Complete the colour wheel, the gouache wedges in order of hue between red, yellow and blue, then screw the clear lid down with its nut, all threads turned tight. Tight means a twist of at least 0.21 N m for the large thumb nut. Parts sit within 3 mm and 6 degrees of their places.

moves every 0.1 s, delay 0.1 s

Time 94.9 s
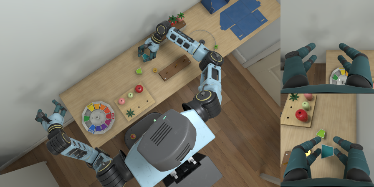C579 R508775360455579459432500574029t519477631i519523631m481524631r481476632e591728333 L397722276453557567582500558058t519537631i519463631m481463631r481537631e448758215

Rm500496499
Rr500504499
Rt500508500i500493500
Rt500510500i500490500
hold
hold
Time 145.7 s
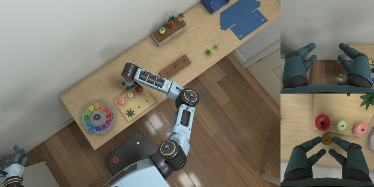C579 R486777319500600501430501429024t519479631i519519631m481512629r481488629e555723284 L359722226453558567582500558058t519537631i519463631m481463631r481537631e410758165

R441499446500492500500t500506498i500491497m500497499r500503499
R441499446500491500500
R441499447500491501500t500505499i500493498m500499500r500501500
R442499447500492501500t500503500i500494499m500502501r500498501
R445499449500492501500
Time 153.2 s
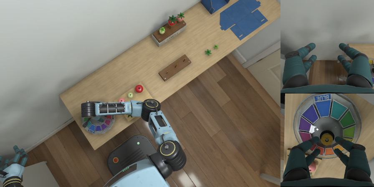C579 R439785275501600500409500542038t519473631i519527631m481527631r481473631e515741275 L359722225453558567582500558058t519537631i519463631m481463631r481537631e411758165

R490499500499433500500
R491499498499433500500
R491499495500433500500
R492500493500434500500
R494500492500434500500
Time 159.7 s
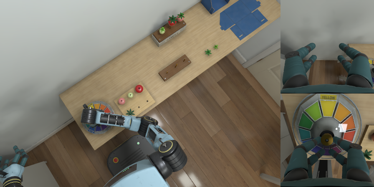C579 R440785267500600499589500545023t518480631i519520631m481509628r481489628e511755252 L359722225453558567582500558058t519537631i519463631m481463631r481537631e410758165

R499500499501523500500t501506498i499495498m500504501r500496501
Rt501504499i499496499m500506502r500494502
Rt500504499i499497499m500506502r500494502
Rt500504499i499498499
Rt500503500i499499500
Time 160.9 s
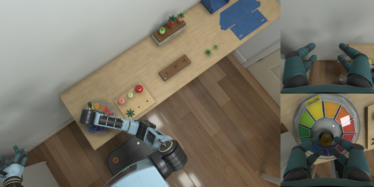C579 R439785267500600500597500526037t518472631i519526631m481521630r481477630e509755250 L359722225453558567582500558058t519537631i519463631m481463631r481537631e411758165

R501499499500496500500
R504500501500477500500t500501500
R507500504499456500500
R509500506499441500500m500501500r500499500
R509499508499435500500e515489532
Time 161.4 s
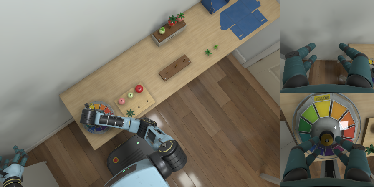C579 R441785268501600500577499564038t518473631i519527631m481526631r481474631e512754255 L359722225453557567582500558058t519537631i519463631m481463631r481537631e411758165

R507499509500434501500e513486533
R506500510500434500500
R503500510499434500500
R501500510499434500500
R499499510499433500500
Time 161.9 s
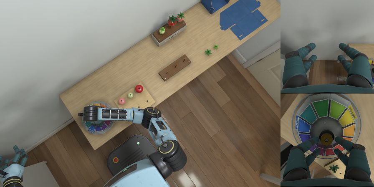C579 R442785272500600500486500599038t518473631i519527631m481527631r481473631e517747268 L359722225453557567582500558058t519537631i519463631m481463631r481537631e410758165

R497499509499433500500
R495499508500433500500
R493499507500434500500
R492499505500434500500
R491499503499434500500
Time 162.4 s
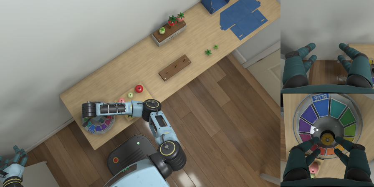C579 R440785275500600501408500539038t518473631i519527631m481527631r481473631e516740276 L359722225453558567582500558058t519537631i519463631m481463631r481537631e410758165

R490500501499433500500
R490500499499433500500
R491499496500433500500
R492499494500434501500
R493499492500434501500e492484507
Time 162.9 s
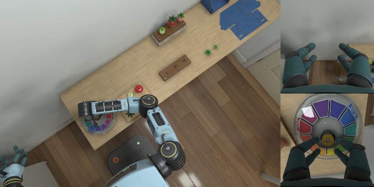C579 R435785275500600500419500442038t518473631i519527631m481527631r481473631e512733280 L359722225453558567582500558058t519537631i519463631m481463631r481537631e410758165

R494499491500433500500
R497499490500433500500
R499500490500433500500
R501500490499434500500
R503499490500434500500
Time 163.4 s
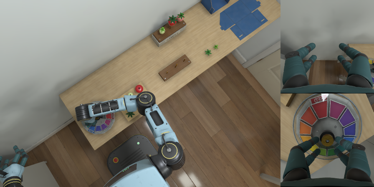C579 R433785271500600500507500400038t518473631i519527631m481527631r481473631e509727282 L359722225453558567582500558058t519537631i519463631m481463631r481537631e411758165

R505499490500434500500
R507499491500433500500
R509500492500433500500
R509499494500437500500
R507500496500456500500
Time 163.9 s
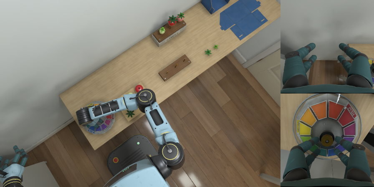C579 R436785267500600500588500453038t518473631i519527631m481527631r481473631e510723285 L359722225453558567582500558058t519537631i519463631m481463631r481537631e411758165

hold
R502499499
hold
hold
R501500499500500500500t500505500i500496500m500496500r500505500
hold
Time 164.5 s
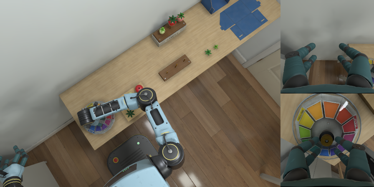C579 R437785267500600500596500471038t518473631i519527631m481527631r481473631e511722285 L359722225453558567582500558058t519537631i519463631m481463631r481537631e411758165

Rt500505500i500496500m500496500
Rt500505500i500496500m500496500r500505500
Ri500496500m500496500
Rt500507498i500489497m500490497r500511497
Rt500516493i500476490m500477490r500524489
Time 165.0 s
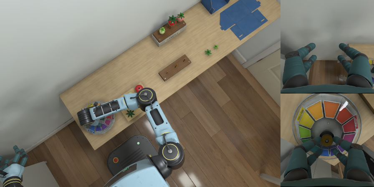C579 R436785267500600500596500471025t518479631i519520631m481519630r481481631e510723285 L359722225453558567582500558058t519537631i519463631m481463631r481537631e411758165

Rt500516493m500478490
R501499500500504500500t500516494i500478491m500484493r500516493
R498499501500523500500t500514496i500481493m500494499r500505499
R495499503500546500500t500513497i500482494m500496500r500503500
R494499506500561500500t500512497i500484495m500498500r500502500
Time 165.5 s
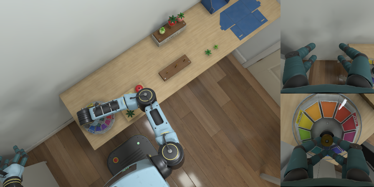C579 R435785267500600500586500449022t518481631i519519630m481507626r481494626e510724284 L359722225453558567582500558058t519537631i519463631m481463631r481537631e411758165

R494499508500567500500t500509497i500487496m500501500r500499500
R496499509500568500500t500507498i500491497m500504501r500496501e497507495
R498499510500569500500t501505499i500493498m500506502r500494502
R500499511501569500500t501503499i500495498m500507502r500493502
R502499511501569500500t501502500i500496499m500507503r500493503
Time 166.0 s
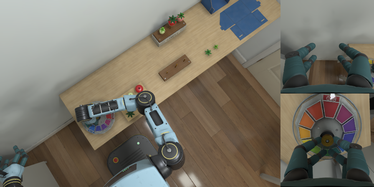C579 R433785271500600499510499401023t518481631i519521631m481511628r481490628e509727282 L359722225453558567582500558058t519537631i519463631m481463631r481537631e411758165

R504500510501569500500t500501500i500496499m500506502
R506500510500569500500
R508500508500569500500i500496499r500498501
R510500507500568500500i500497499r500498500
R511499505501568500500m500502500
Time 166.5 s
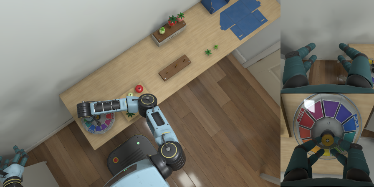C579 R435785275500600499418500442025t518480631i519521631m481517630r481484630e511732280 L359722225453558567582500558058t519537631i519463631m481463631r481537631e411758165

R512499503501569500500r500498500e510513495
R512499500501569500500i500494499m500499500r500501500
R512500498500569500500t500503499i500491498m500496499r500504499
R511500495500569500500t500505498i500489497m500494498r500506498
R510500493500569500500i500491498m500495499r500504499
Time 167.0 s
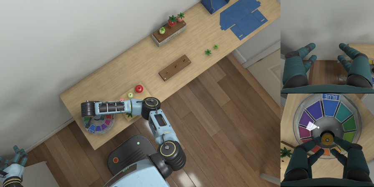C579 R440785275500600500414500552024t518480631i519521631m481516629r481486630e516740276 L359722225453558567582500558058t519537631i519463631m481463631r481537631e410758165

R509500492501568500500t500504499i500493498m500499500r500501500
R507499491501568500500i500494498m500501501r500499501
R505499489500569500500t500503499i500495499m500503501r500498501
R502500489500569500500i500496499m500503501r500497501
R500500489500569500500t500503499i500497499m500503501r500497501e494515475
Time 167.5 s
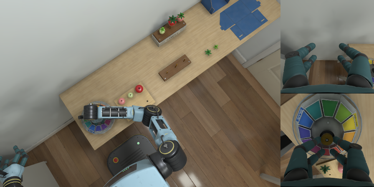C579 R442785271500600500502500600024t518479631i519520631m481515630r481486630e517749266 L359722225453558567582500558058t519537631i519463631m481463631r481537631e410758165

R498500489500569500500t500503499i500498499r500497500e491514474
R496499491501569500500t500505499i500495499m500499500r500501500e488512472
R494499492501569500500t500507499i500493498m500496499r500504499e486512470
R492500494501569500500t500509498i500490497m500493498r500507498e484509469
R492500495500565500500t501508498i500491497m500495498r500505498e483507471
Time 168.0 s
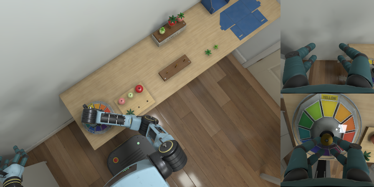C579 R440785267500600500583500556024t518479632i519519631m481515630r481486630e513754256 L359722225453558567582500558058t519537631i519463631m481463631r481537631e411758165

R495500497500545500500t501506498i500494498m500499499r500501499
R498500499500523500500t501504499i500496499m500503501r500497501
Ri500497499m500505502r500495502
Rt500503499i500498499m500505501r500495501
Rm500504501r500496501
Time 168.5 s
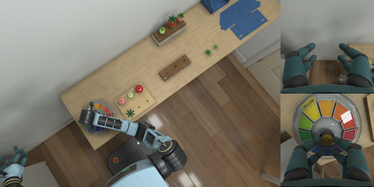C579 R438785266500600499600500509024t519479632i519520631m481515630r481486630e508756248 L359722225453558567582500558058t519537631i519463631m481463631r481537631e410758165

Rt500502499i500499499
Rt500501500i500499500m500499500r500501500
Rt500499500i500501500m500499500r500501500
Rt500497500i500503500m500501500r500499500
Rt500495500i500505500m500504500r500496500
Rt500493499i500506500m500509500r500490500
R501499500t500496500m500509501r500490501
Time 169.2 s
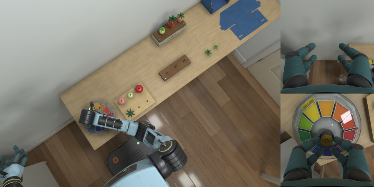C579 R438785266500600500600500509034t519474631i519524631m481520630r481481630e508756248 L359722225453558567582500558058t519537631i519463631m481463631r481537631e410758165

hold
R502499500500496500500t500501500
R505499501500478500500m500502500r500498500
R508499502500456500500
R510500504500441500500r500499500
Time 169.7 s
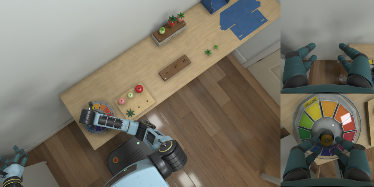C579 R439785267500600500595500532038t519473631i519527631m481526631r481474631e510755251 L359722225453558567582500558058t519537631i519463631m481463631r481537631e410758165

R510500506500436500500e515490531
R509500508500435500500e514487532
R507500509500435500500e512485531
R505500510499435500500e509484529
R503499510499435500500
